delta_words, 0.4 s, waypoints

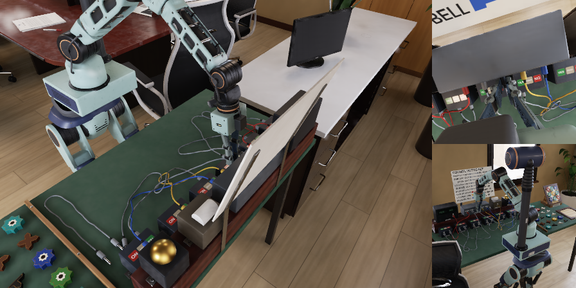R 75 683 691, 13 99 -10, -62 0 -78, 13. Base. Camera 833, 2 67 74, 100 -3 0

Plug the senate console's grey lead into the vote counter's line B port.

R left 1 up 1 away 1 tipnear 1 tipright 1 open 10 B500500500
